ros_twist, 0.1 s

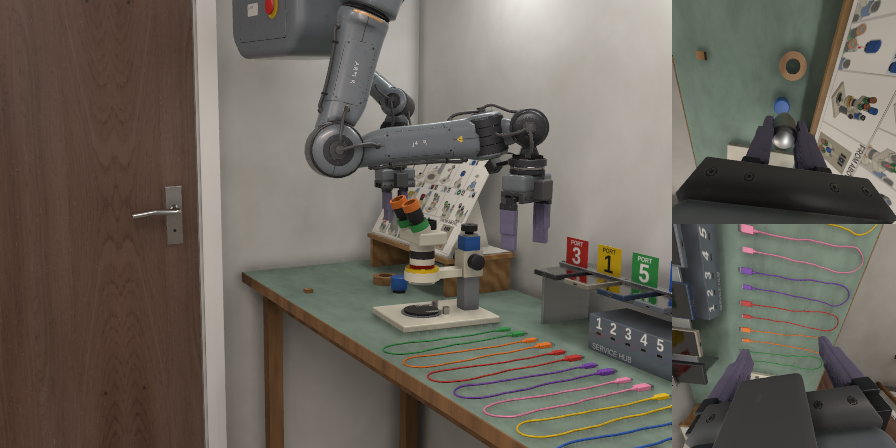R 269 -380 248, 0 0 -100, -96 -27 0, 94. L 398 262 200, 1 0 -100, 99 -12 1, 30. Base. Camera -783 -1559 528, 48 86 -16, 88 -48 0

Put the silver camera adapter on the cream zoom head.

right_twist: {linear: {x: 0.000, y: 0.000, z: 0.000}, angular: {x: 0.00, y: 0.00, z: 0.00}}
right_gripper: {position: 0.094}
left_twist: {linear: {x: -0.039, y: -0.212, z: 0.088}, angular: {x: -0.06, y: 0.03, z: -0.71}}
left_gripper: {position: 0.000}
cmd_vel: {linear: {x: 0.000, y: 0.000}, angular: {z: 0.00}}
